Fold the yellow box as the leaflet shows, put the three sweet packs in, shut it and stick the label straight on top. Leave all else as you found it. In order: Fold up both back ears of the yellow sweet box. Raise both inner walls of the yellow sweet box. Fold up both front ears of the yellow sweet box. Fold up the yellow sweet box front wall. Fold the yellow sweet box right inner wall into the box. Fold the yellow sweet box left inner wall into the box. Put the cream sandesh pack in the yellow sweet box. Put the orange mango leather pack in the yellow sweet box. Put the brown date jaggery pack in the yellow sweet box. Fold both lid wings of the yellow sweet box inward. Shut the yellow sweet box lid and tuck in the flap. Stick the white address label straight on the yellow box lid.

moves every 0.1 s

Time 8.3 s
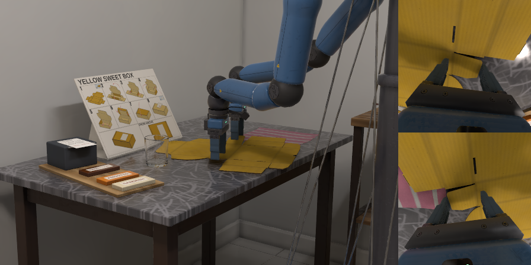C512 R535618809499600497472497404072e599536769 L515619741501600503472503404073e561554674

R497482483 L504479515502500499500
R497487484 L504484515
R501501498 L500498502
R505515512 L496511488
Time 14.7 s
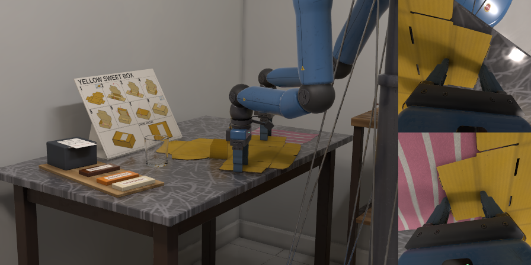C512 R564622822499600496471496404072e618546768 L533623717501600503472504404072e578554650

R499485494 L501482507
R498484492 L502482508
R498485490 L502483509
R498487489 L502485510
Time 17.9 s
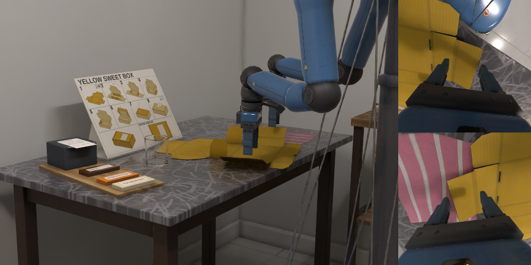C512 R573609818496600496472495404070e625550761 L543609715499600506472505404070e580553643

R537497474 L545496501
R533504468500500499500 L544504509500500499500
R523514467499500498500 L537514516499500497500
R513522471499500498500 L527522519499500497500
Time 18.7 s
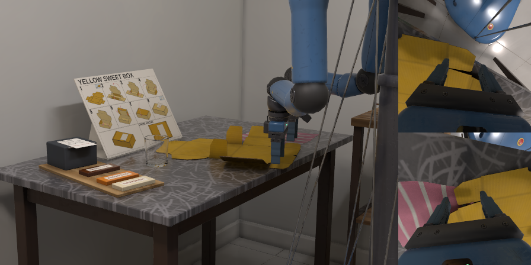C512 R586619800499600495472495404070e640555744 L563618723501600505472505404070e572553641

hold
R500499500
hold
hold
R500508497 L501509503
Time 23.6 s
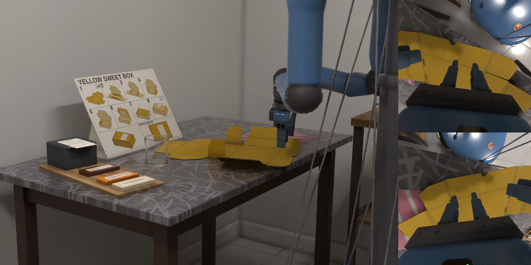C512 R579610778489597479475477406032e647555737 L569611746503597525470524408032e569555652

R502479506512478502540 L484481502497520508540
R501491503510470501540 L479495510500528507540
R501498501508465501540 L476503515502533506540
R501500500506463501540 L474508517502535506540
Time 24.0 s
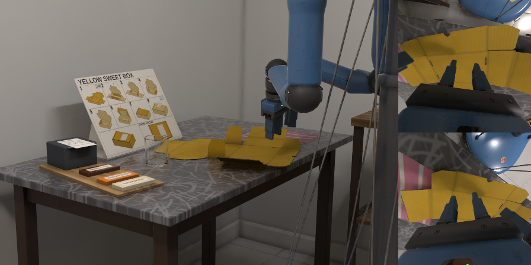C512 R580602780491599492519494402043e648555736 L560605749500597523433517427046e570555656

R502501500506463500540 L473509518503535507540
R502501501506463500527 L473510518503535507530
R502502501505462500500 L473511518502535507500
R503504503505462500500 L473512520502535507500
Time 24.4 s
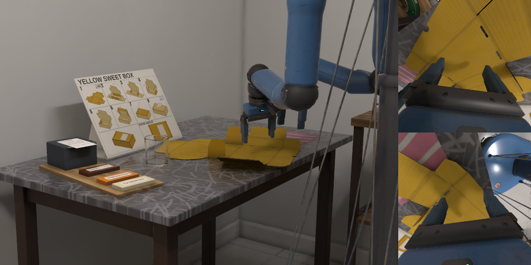C512 R581603780494600496569502428085e649555736 L548609757504597526405511472090e568555665

R503507506505464499500 L474513521502535507500
R505514511504469498500 L476515520501532507500
R506521514503476499500 L479518517501528506500
R505523514502487500500 L486519511501519504500
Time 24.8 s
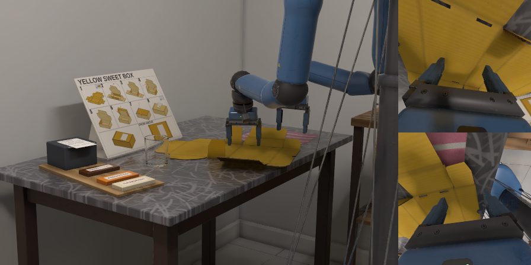C512 R583607784496600500593503464085e648555736 L539615765507597525401503516090e563554677

R504520512501495500500 L494517504500509502500
R502511507501499500500 L498510501
hold
hold
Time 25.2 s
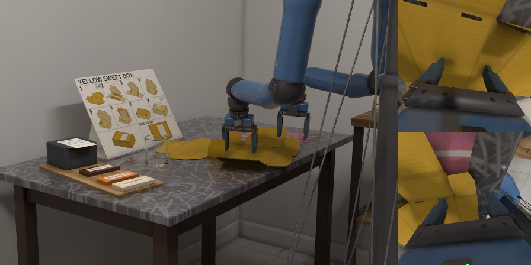C512 R584614788496600501596504472085e648555736 L536621767508597524404500529090e562553680

hold
R501495498500507500486 L503492493499493499480
R501490498499516499500 L508484486498485498500
R502487499498526499500 L516481476497476497500
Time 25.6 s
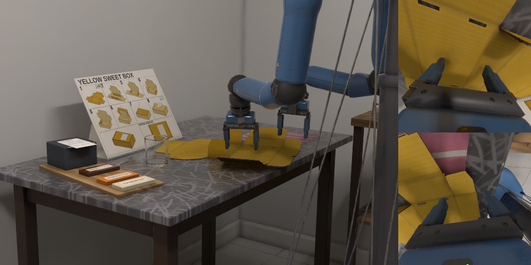C512 R584612788497600501592503461085e648555736 L537618764506597524402502517090e564554676

R502487501498534499500 L524482469495468497500
R503491505498538499500 L530487465494464496500
R504496509498539499500 L532492464494463495500
R504499511498539499500 L531495464494462495500
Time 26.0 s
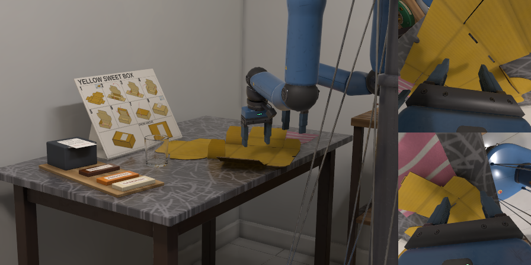C512 R586608790498600499557500418071e646555737 L549612749501598518406507466070e569555662

R503499512498539498500 L528496463494462495500
R502500512498539498500 L522499461495463495500
R501503511498538499500 L515502459495463496500
R499511510498536499500 L510508461495466496500
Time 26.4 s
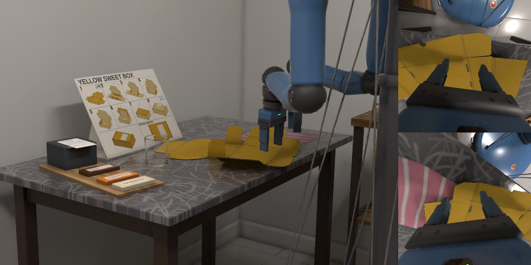C512 R587609795499600496501496400071e643555740 L559611732499600510441508420070e572554647

R497518509498531499500 L506513466495471496500
R497521506499520500500 L503517479497480497500
R498520503500509500500 L501517491498490499500
R499512501 L500510497
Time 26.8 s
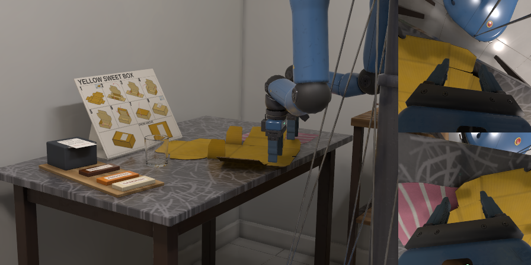C512 R586617797498600495470494405071e641555743 L561617722501600505468505405070e573553640

L500503499
hold
R501500499
hold
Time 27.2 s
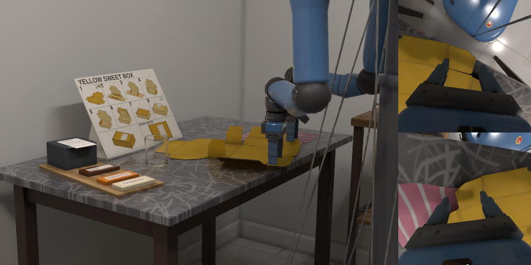C512 R585618798498600495469495405071e641555743 L561619722501600505469505405070e573553640

R500500500
R500503498 L501503501500500499500
R500510495500501500500 L502510503501500499500
R499512493 L502513504
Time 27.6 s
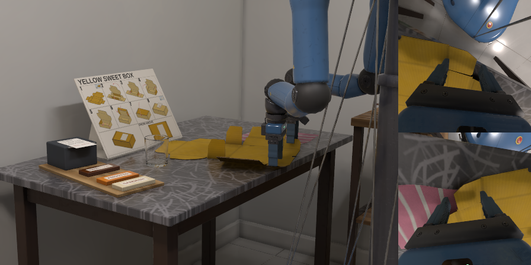C512 R585621796499600495469495405071e642555742 L561621722502600505469505405070e573553641

R498507493 L502510505
R498500492 L502501508
R497493491 L503491510
R497486490 L504483510
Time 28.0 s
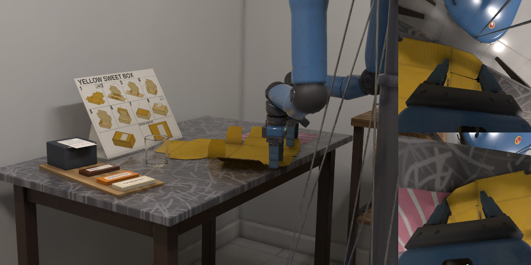C512 R584621793498600495468495405071e643555741 L562622725502600505469505405071e572553643

R497481488 L504479512
R496481486499500500491 L504479514501500499491
R496483486499500500500 L504482515
R497488490 L503488511
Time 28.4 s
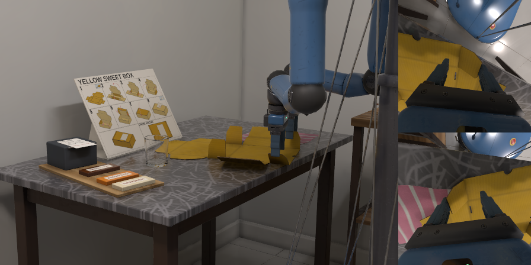C512 R583613788499600496469495405066e645555739 L564613730502600505469505405070e571554648

L502494506
R499499499
hold
hold
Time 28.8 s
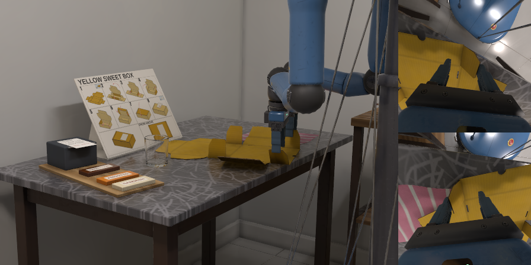C512 R582612787499600495469495405063e645555739 L564612732502600505469506405062e571554649

hold
hold
R499497497500500500487 L502497507500500500488
R498495494500499500469 L504495513500500500470
R498498494 L505498515
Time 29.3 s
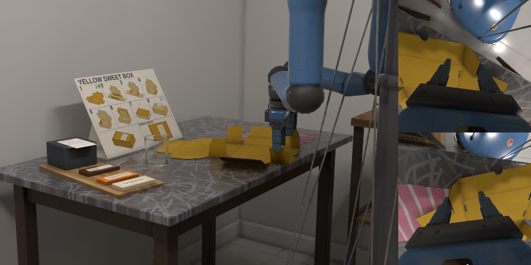C512 R582611785499600495469495405063e645555738 L565610734502600505469506405057e570555651

R498503494499500500500 L505503513501500500500
R497503490495500501500 L504503513505500499500
R496502486491500503500 L504502514509500497500
R494504483489500504500 L505504516511500496500
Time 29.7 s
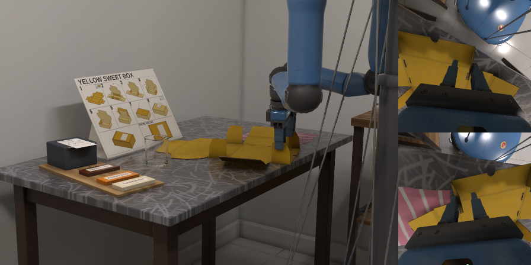C512 R581612781497599488469488406032e645555738 L567612740504599512469513406033e570555653

R494507481488500504500 L506507519512500496500
R494512482489500504500 L506512518512500496500
R495516486491500503500 L505516515510500497500
R497515491494500502500 L503516509
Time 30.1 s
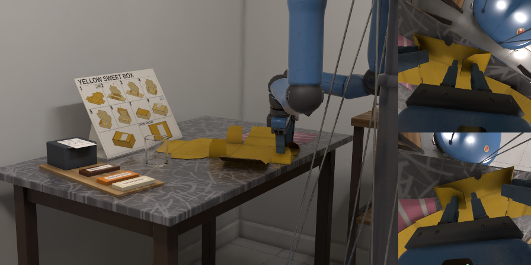C512 R578617774491596472471471409032e644555739 L570617748509595528471530409032e570555652

R499513496 L501514503
R500510498 L501510501501500500500
R500507499 L501507501
R500506500 L500505500
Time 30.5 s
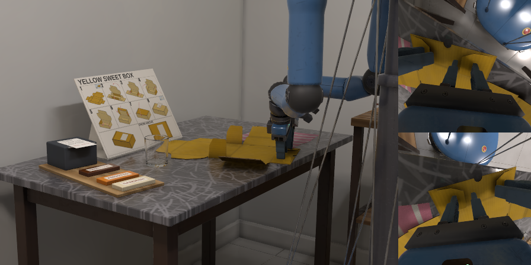C512 R578621773490595471471469409031e644555739 L570621749509595530471531410032e570555652

R500505500
R501496503501500500500 L499495497498500501500
R502483506503500501500 L498483494497500503500
R503466512508500502500 L495467490496500506500
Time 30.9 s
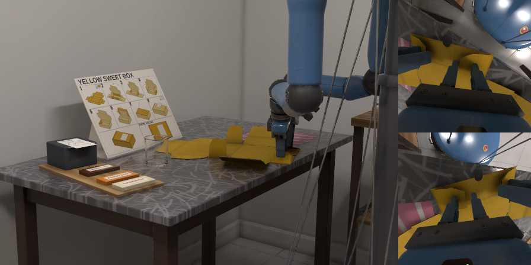C512 R578618774490596473471471409032e645555738 L569618748507596528470529409032e570555652

R504456515512497503500 L493457487494502508500
R504464511512487503500 L489465492495511508500
R503478506512477502540 L484480501497521508540
R501491502510469501540 L479494510500528507540
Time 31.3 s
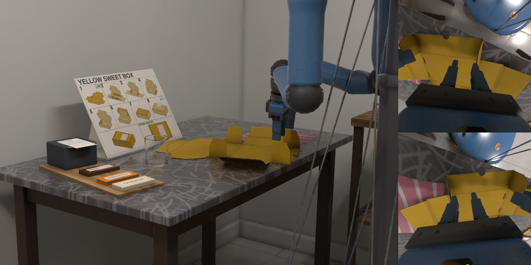C512 R580604779488598487485485402032e648555736 L566604744500598522457520412032e570555653

R500497501508465501540 L476503517502533506540
R501500501507463501540 L474508518502535506540
R502501500506463500536 L473509518503535507540
R502501500505463500500 L473510518503535507536
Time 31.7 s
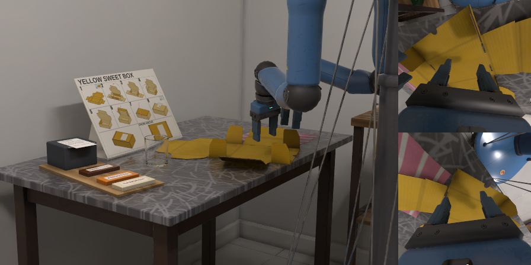C512 R580602779492600495544499410077e649555736 L553607753503597525415515450068e570555660

R502501501505463500500 L474511519502535507500
R503504504505463499500 L474511521502535507500
R503507506505464499500 L474513522502535507500
R505515510504469499500 L476516520502532506500
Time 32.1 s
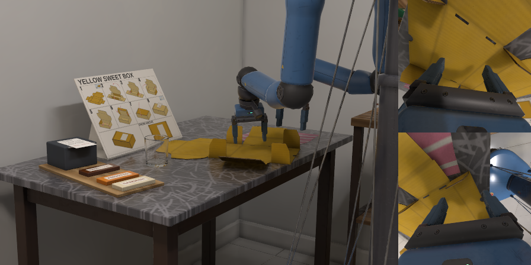C512 R581604781495600499585504448084e649555736 L542612762507596526400506501089e566555672

R506521514504476499500 L479518517501528506500
R506522514502486499500 L487519511500519504500
R505520512501495499500 L494517505500509502500
R503512507 L498510501
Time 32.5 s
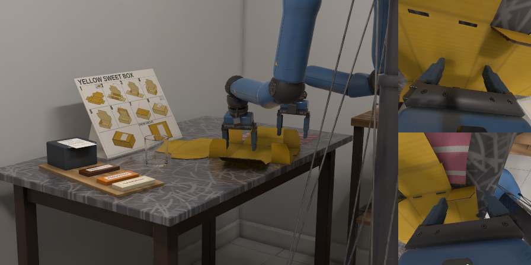C512 R584614786497600501595503469084e648555736 L535620767509597524405501531089e562553680

R501503502
hold
hold
hold
